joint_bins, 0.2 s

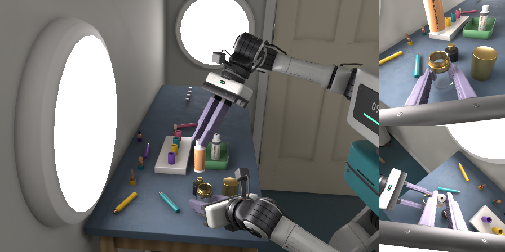R joints 100 30 -78 96 -100 81 39, 569 -58 193, 47 24 -85, 46 -89 1, 19. L joints 40 26 -41 92 -99 51 -38, 563 -26 26, 32 -85 -42, -93 -36 0, 43. Torso joints 227. Base. Camera 703 761 590, -12 -91 -40, -99 12 2

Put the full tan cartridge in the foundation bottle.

126 118 128 126 127 125 127 28 128 128 128 128 128 128 128 67 128 128 128 128
